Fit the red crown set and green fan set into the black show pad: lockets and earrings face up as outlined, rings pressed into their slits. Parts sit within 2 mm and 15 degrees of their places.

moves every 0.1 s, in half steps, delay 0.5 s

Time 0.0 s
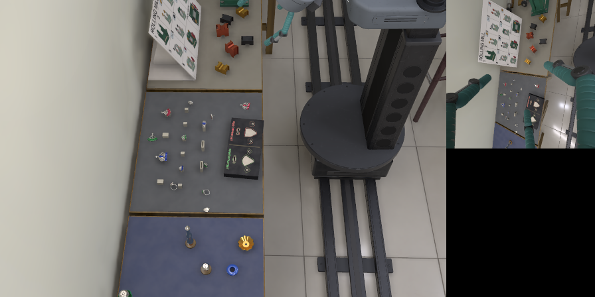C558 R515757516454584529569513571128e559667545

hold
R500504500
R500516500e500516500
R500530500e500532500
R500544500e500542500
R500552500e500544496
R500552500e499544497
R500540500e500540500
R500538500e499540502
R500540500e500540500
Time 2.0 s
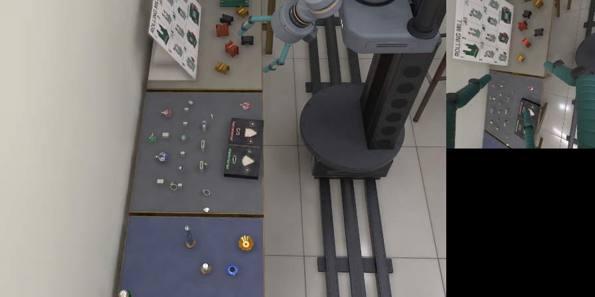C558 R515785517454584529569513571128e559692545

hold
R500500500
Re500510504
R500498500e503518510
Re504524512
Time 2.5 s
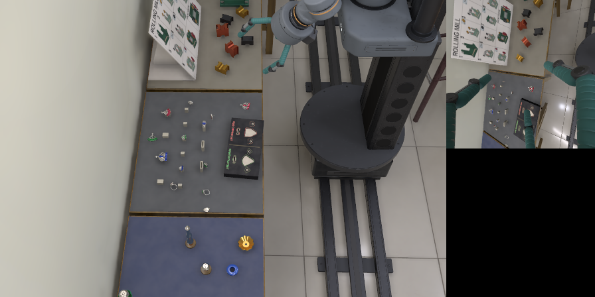C558 R515786516454584529569513571128e559695545

Re504528512
R500500500e502532511
Re503530510
R500502500e503526508
Re502522505
hold
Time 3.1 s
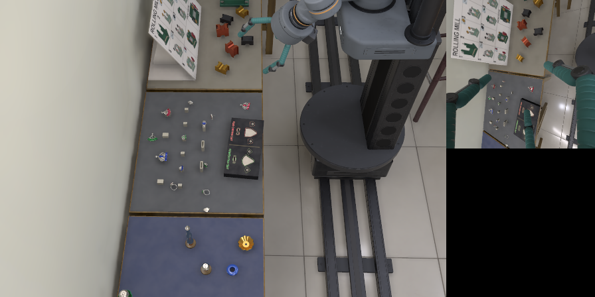C558 R515786516454584529569513571128e560698547

hold
hold
hold
hold
R497510490494502498460
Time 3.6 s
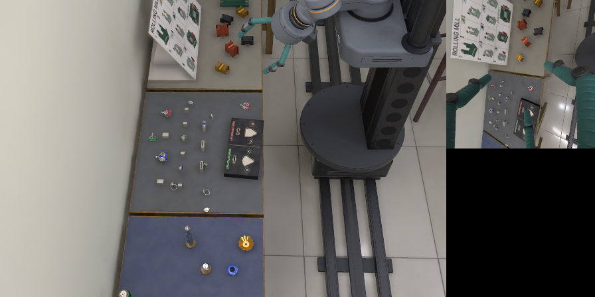C558 R515786516454584529569513571128e560706550

R495522479486504497460
R491546456471506491460
R486566435458508486460
R482576425451510483460
R483578421448512480460
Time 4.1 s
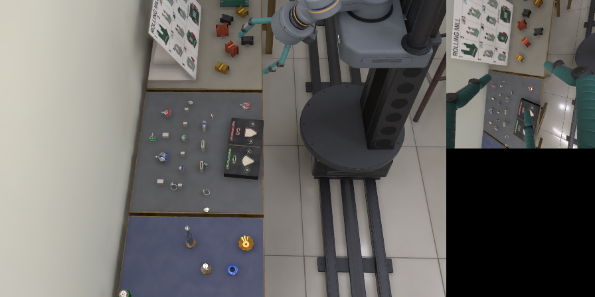C558 R515786516454584529569513571128e560706550

R487576422448512478460
R485570428452510480466
R488548448465506486500
R494526472479504492500
R500510489
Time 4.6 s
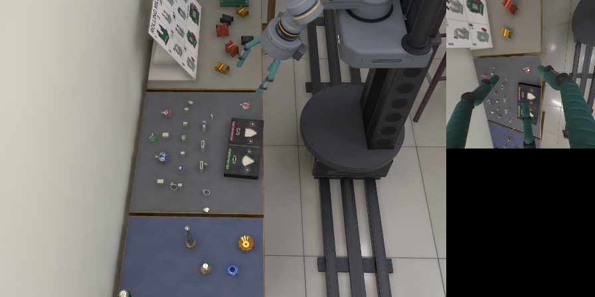C558 R512802501465594504577526559094e556708549

hold
R500500500
hold
hold
hold
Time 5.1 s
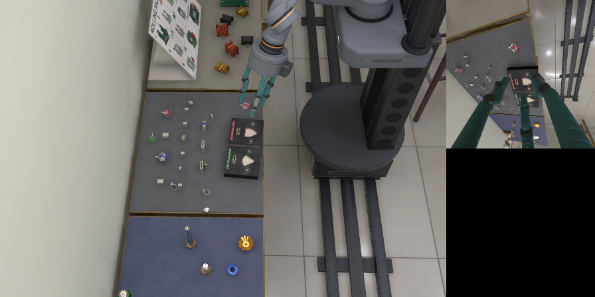C558 R509815488476595478584531543056e549713548

hold
R499504508492508503473
R500506522485522505500
R504512546479544498500
R503518565476564489500
R501522571480574480500
R500522568489572472500
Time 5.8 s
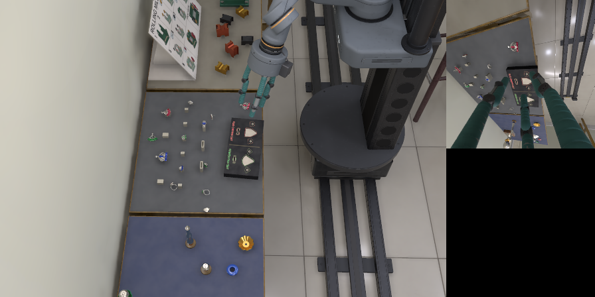C558 R509815488476594477584532543056e549713549

R499516547499550476500
R499510525505528482500
hold
hold
R500500500500500500500
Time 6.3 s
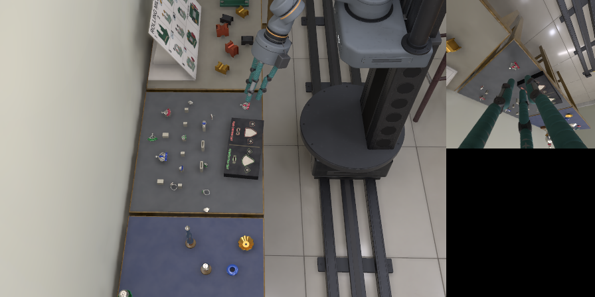C558 R509819503470592475595528491029e552711559

hold
R500500500
hold
hold
R496500499504500495500
R491500495511500487500
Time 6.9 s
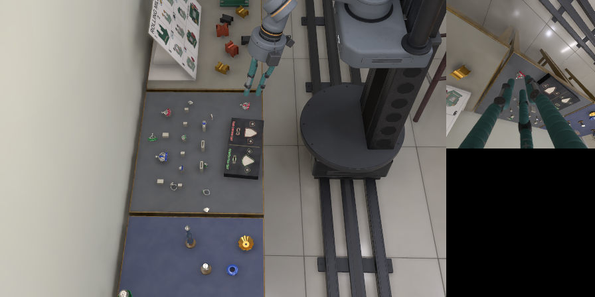C558 R509821507476595481594519473029e550711559

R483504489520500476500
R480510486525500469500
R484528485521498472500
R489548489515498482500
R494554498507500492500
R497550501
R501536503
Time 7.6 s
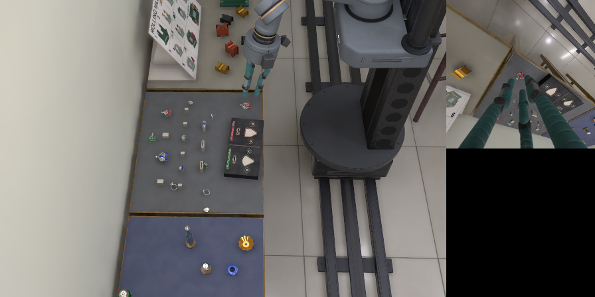C558 R507821506485598489596511474029e545713554

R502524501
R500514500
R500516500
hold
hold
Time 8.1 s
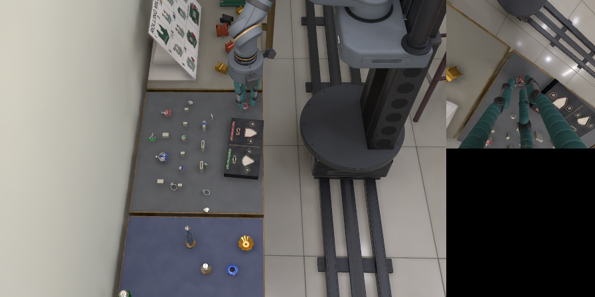C558 R505832504501600500597499475029e534723541

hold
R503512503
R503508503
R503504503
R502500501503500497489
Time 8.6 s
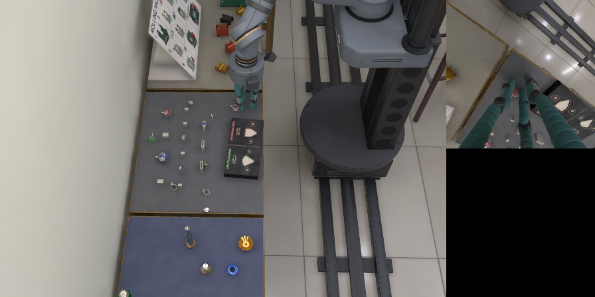C558 R504834504499600499597501475028e533724541

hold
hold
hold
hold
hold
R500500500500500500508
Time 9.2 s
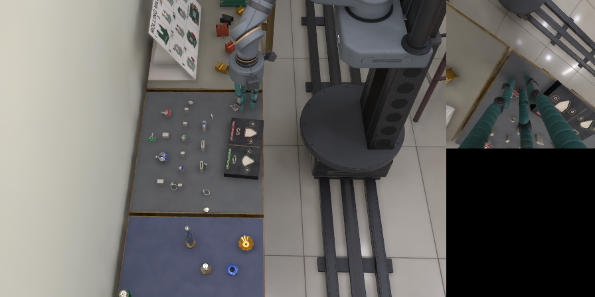C558 R505834504500600500597500475028e534724541

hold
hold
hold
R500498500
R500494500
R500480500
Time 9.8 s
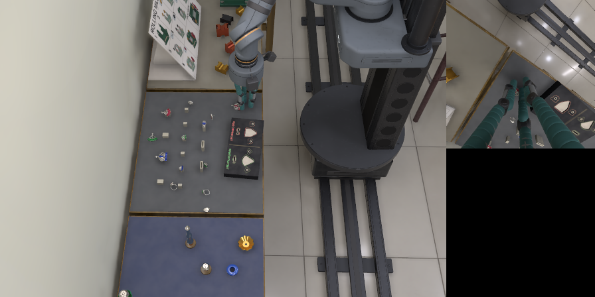C558 R505834504500600500597500475018e533724540

R500460500
R500452500
R500454500
R499466502
R500482500
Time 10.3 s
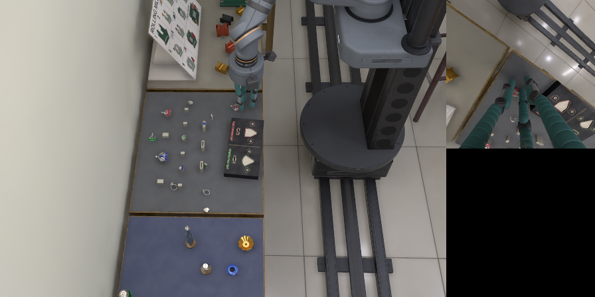C558 R505833504500600500597500475026e534723541

R501494498
hold
R500500500
hold
hold
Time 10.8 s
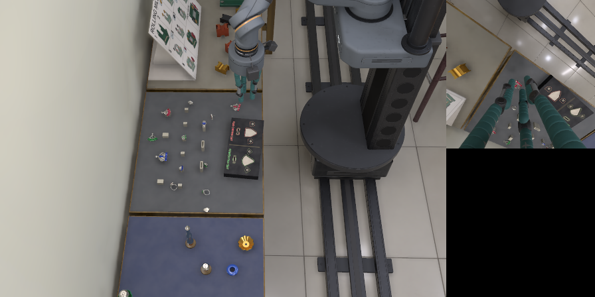C558 R505822504500600500597500475026e536719544

hold
R477510498500498500503
R457520494500496500500
R461538496e471534487
R480550497
R494544500
R500530500
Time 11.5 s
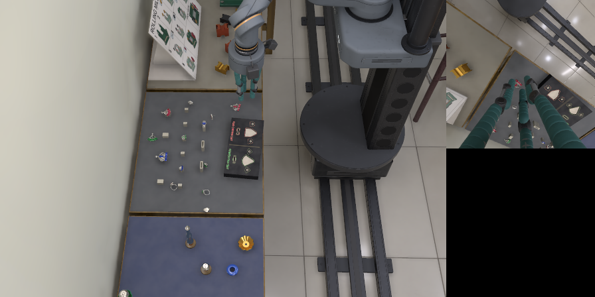C558 R505822504500600500597500475026e537719544

R502520501
R500510500
hold
hold
R500500500500500500489
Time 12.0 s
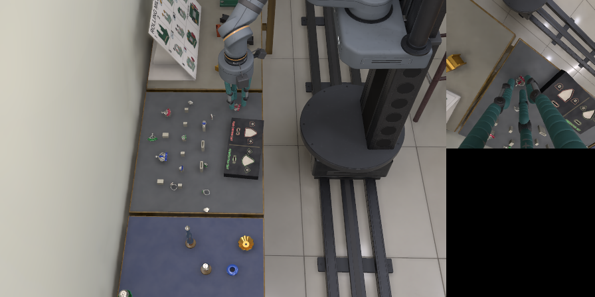C558 R498831503501600501597499477029e530726540

hold
hold
hold
hold
hold
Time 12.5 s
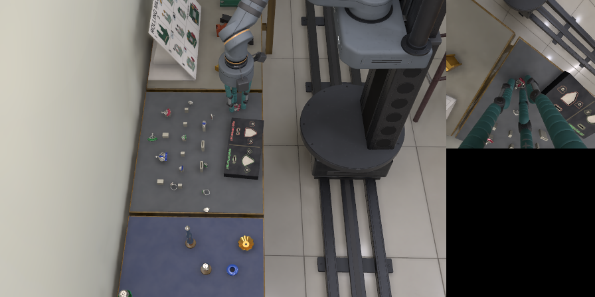C558 R498834503500600500597500477029e530727540

R500500500500500500508
hold
hold
hold
R500498500
R500492500
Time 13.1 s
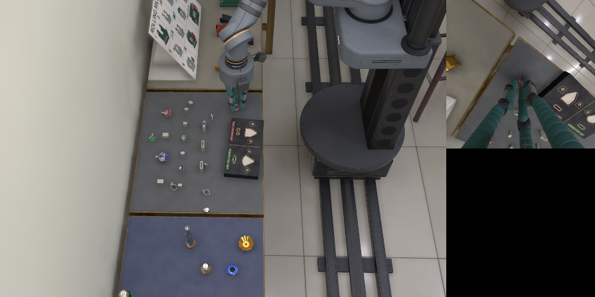C558 R498834503500600500597500477018e530727540

R500478500
R500460500
R500452500
R500454500
R500466500
R500480500
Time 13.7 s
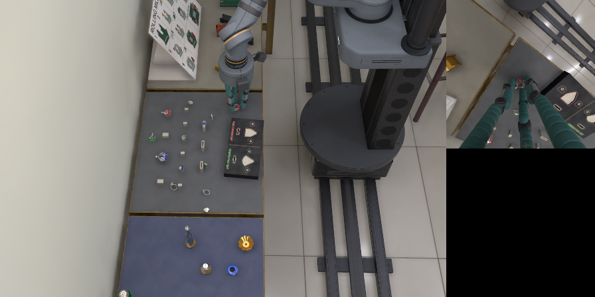C558 R498833503501600500597500477026e530727540

hold
hold
hold
hold
hold
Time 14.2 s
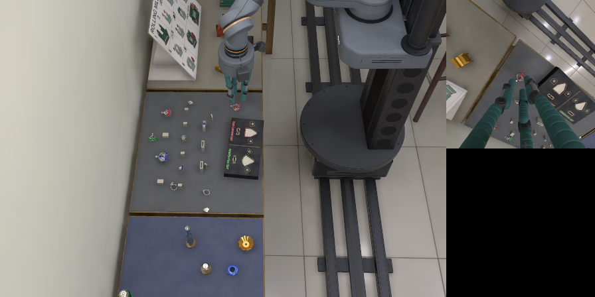C558 R498822503500600500597500477026e533722543

hold
R500508500500500500503
R500520500
R500540500498502499500
R500552500
R500546500500500500500
R500530500
R500518500
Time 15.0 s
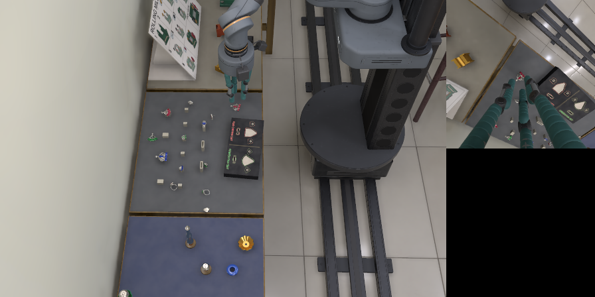C558 R498823503500600500597500477028e533722542

R500510500
R500504500
hold
hold
R500500500500500500489
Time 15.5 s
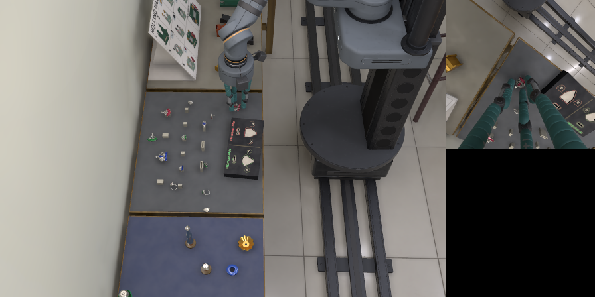C558 R498833503501600500597499476029e530726540

hold
hold
hold
hold
hold
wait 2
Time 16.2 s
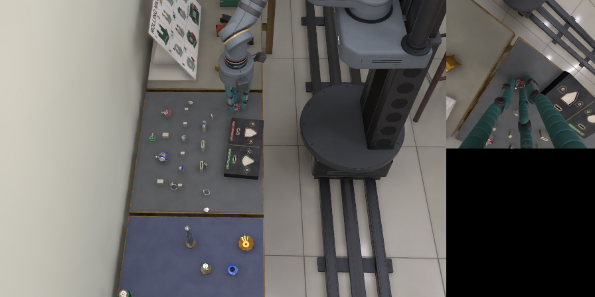C558 R498834503501600500597499476025e530727540

R498498499500500500511
R498498499499500502500
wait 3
R498502499
R500506500
R500510500
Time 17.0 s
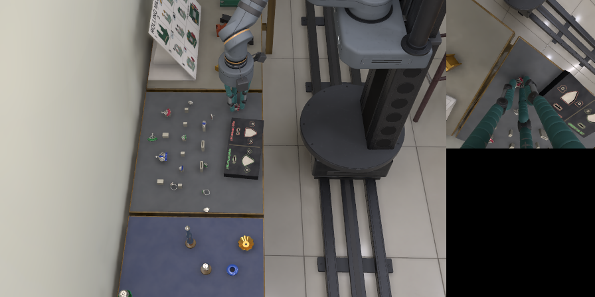C558 R498834503500600500597500476025e530727540

R500510500
R500508500
R500510500
hold
hold
R500506500
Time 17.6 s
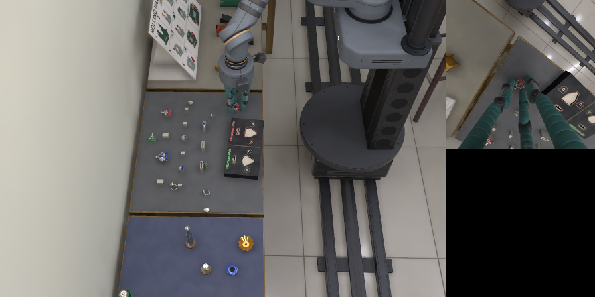C558 R498835503500600500597500476029e530727540

R500504500
R500502500
R500500500500500500490
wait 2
R500498500500500500493
hold
R500500500500500500493
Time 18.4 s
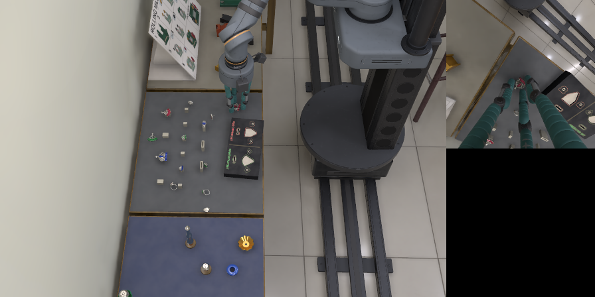C558 R498835503500600500597500476029e530727539

hold
hold
hold
R500490500
R500476500499502502500
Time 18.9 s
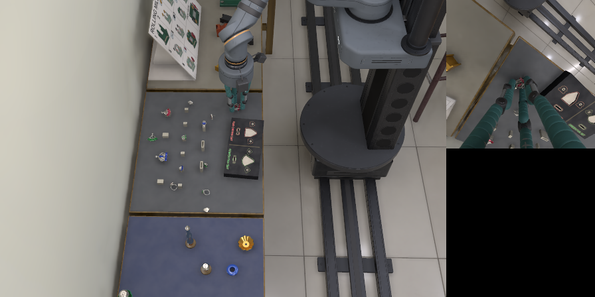C558 R498834503500600500597500476023e530727540

R501454496493514506500
R505438491488532510500
R510444485478556513500
R512464479470576516500
R513482477467576513500
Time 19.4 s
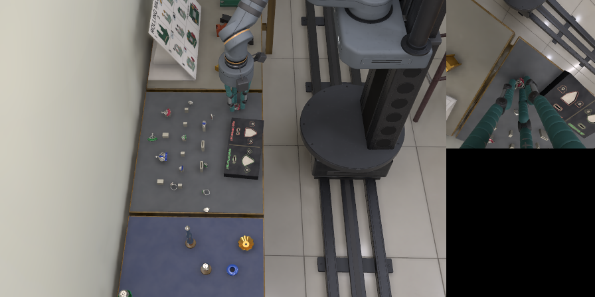C558 R497833503500600500597500476023e530727540

R512494479467568507500
R509500482466564504500
R510502478467568498500e521502517
R512500475465574491500e518510513
R512500475466580483500
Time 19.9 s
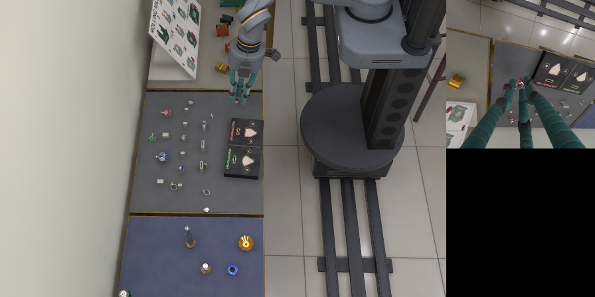C558 R500821499484598485576503435023e540717549

R513500473468586477500
R511500470470588473500
R511500470470588471500
R509500471476588467500
R510500469485590462500
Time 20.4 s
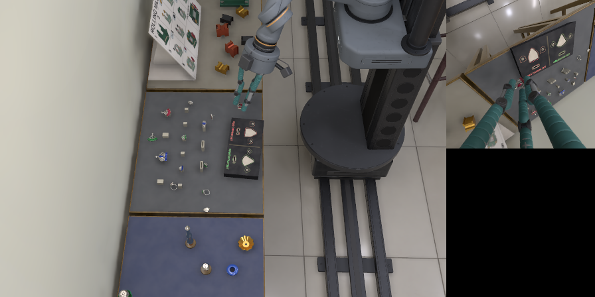C558 R502821494470591472522478405023e547716553

R508502467495590457500
R508502467502590456500
R508514469509590459500
R507536471516586463500
R507540477514568473500
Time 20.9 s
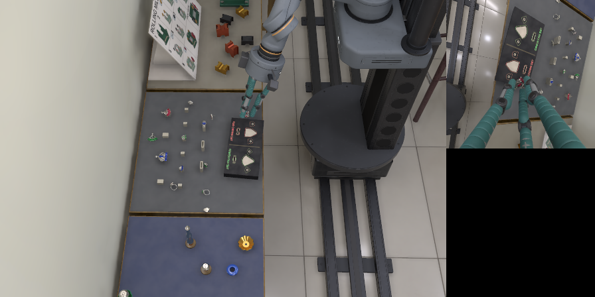C558 R505821486472592474440462430023e548719550

R503526486510540485500
R501508496504518495500
hold
R500502500500500500500
hold
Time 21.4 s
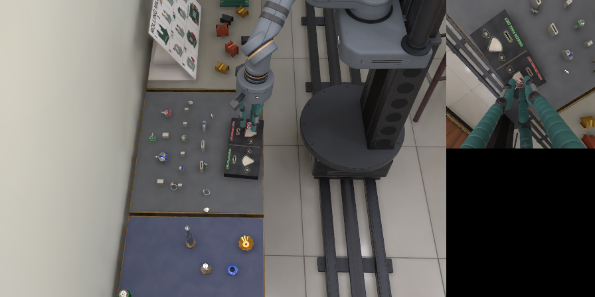C558 R507826477496600496400496500023e538728530

hold
hold
R498500499501498498500
R497502497503496499500
R499506497
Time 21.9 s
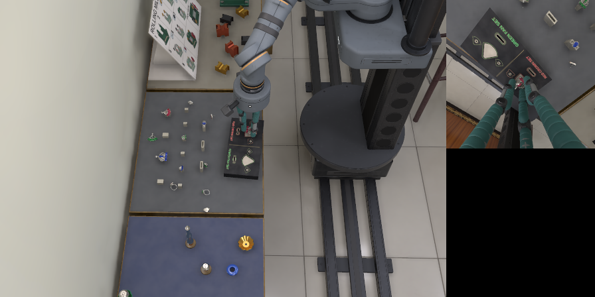C558 R508828476500600500401500513023e535732524

R501508498500498500500
R500510500
R499512502
hold
hold
hold
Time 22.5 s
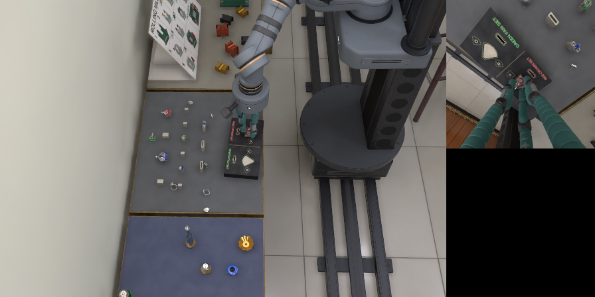C558 R507828476501600501401501511023e535733522

hold
hold
R500504500500500500510
R500504500500500500506
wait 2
R500490500
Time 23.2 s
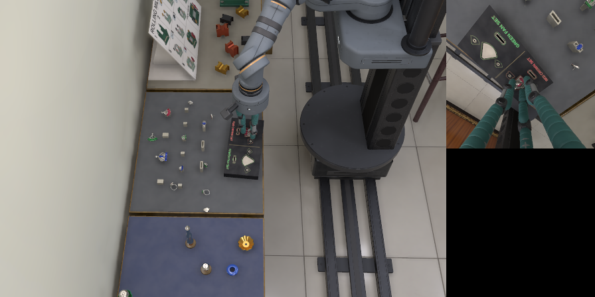C558 R507830476501600500401501510023e535734522

R499460502
R491446507499496504488
R479460522494488510500
R456482543488480519500
R433494562485470528500
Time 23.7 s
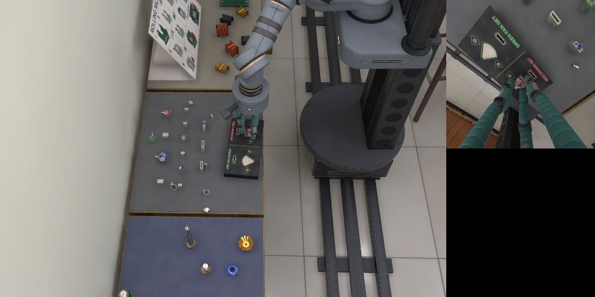C558 R507830476501600500401501511029e535734522

R425498572483464534500
R425500572484462537500
R439500560488470532500
R460500538494482521500
R481502516498490510500
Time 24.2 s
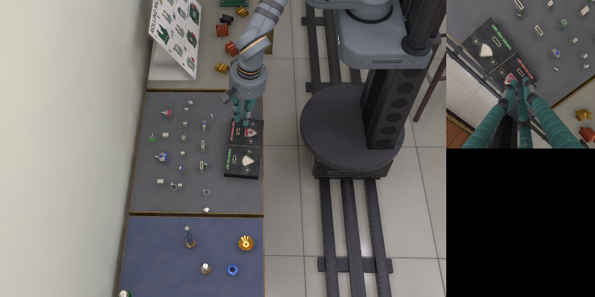C558 R500821482490599494400490500017e537727531

R492502503
hold
hold
hold
hold
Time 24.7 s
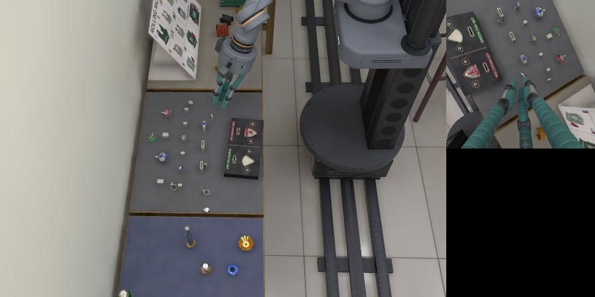C558 R485821497468592478410464477017e539722552

R494500498504502495500
R491500495509502488500
R485502490517502477500
R480504486523502468500
R477512483524502464500
R480526486523500468500
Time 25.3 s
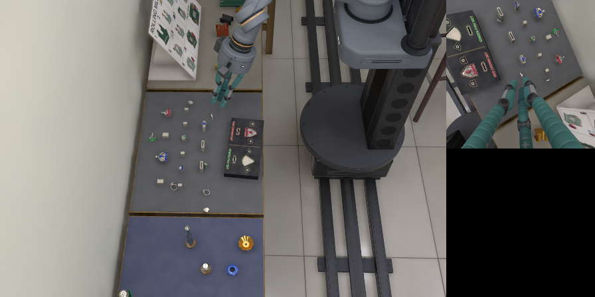C558 R485822498469593479410464476017e539722553

R490544492514500480500
R496556499507502492500
R499548502
R499534502499500502500
R500520500
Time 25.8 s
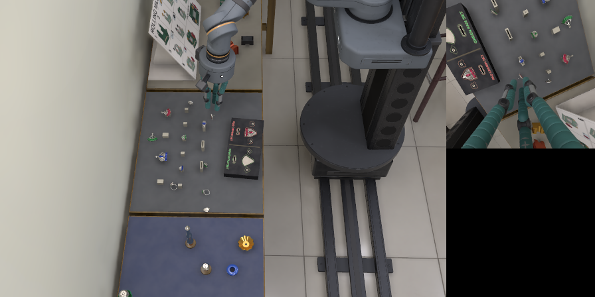C558 R480823494493600496404493474017e526729539

R500510500500500500483
R500504500500500500500
hold
hold
hold
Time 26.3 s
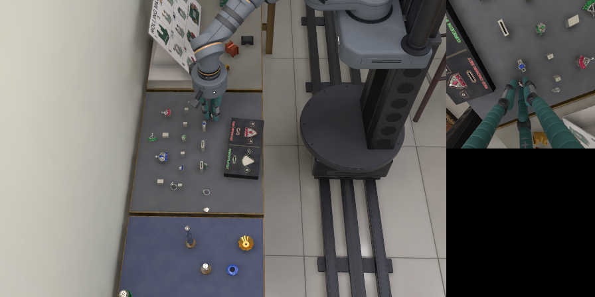C558 R479834494500600501404500474017e519740531

hold
hold
hold
hold
hold
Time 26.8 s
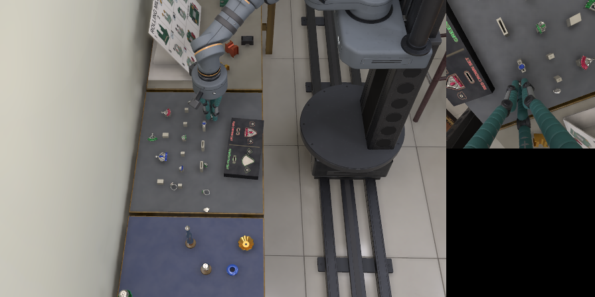C558 R479835494500600501404500474009e519740531

R500492500
R501480498499500502500
R509456493493506506500
R519440484489512511500
R541442464487524512500
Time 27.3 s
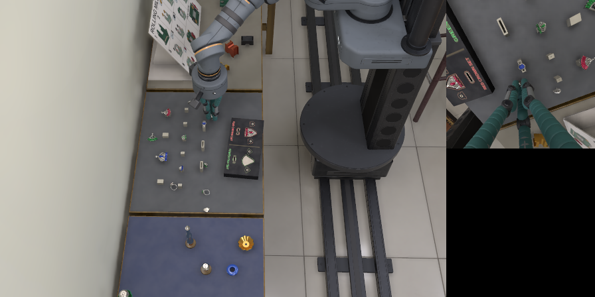C558 R479835494500600500404500474008e519740531

R560464444489536506500e550470498
R568502434500542496500e532506461
R560534439508540486500
R538536457510528485500
R516520480509512488500
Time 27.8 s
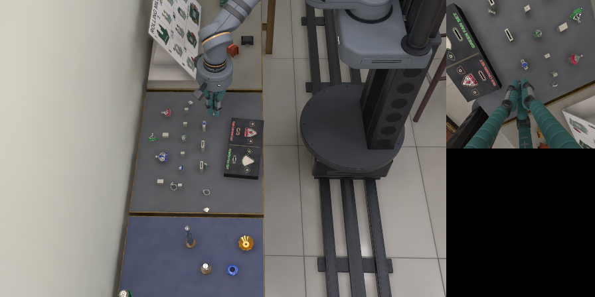C558 R481825491494600495402493480008e523734534

R506504496502504494500
hold
R500500500
hold
hold
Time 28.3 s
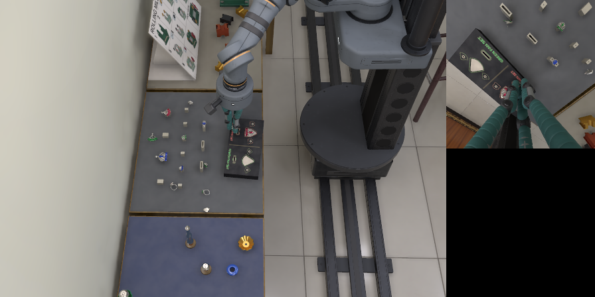C558 R495828477499600500401499511008e530735524

hold
R500504500501500498500
R500508500
R500512500
R500510500500500500513
hold
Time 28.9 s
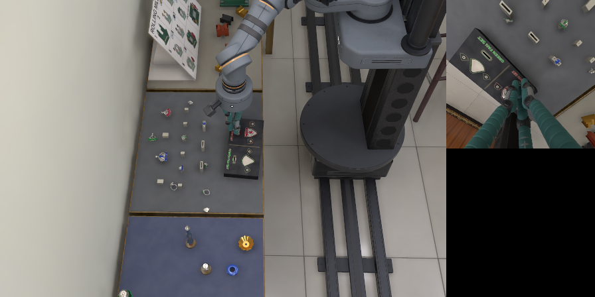C558 R496828477500600500401500512008e529737522

hold
hold
hold
hold
hold
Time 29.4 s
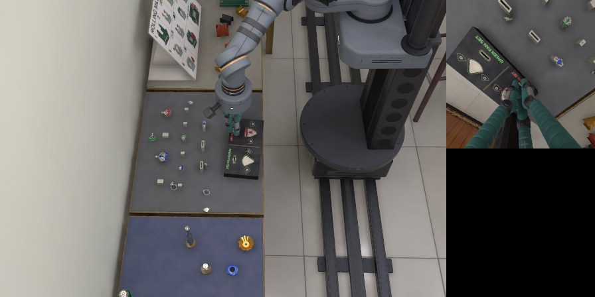C558 R496830477501600500401501512009e528738522

hold
R500494500
R502486501
R504486500
R509490499
R516496498
R520498497
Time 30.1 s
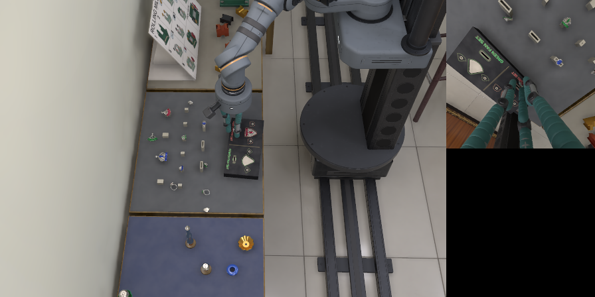C558 R496830477501600500401501512020e528738522

R522500498
R522502498
R516506498
R507502498
R487482501
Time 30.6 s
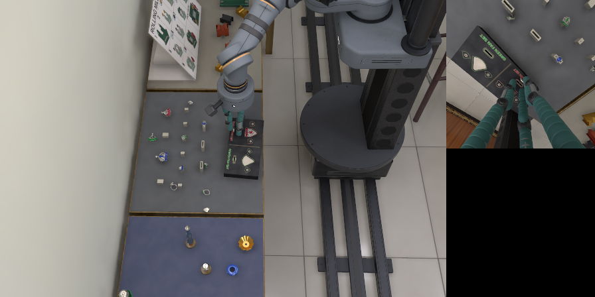C558 R498827477501600500401501512021e530736522

R471460502
R478468502
R493490502
hold
hold
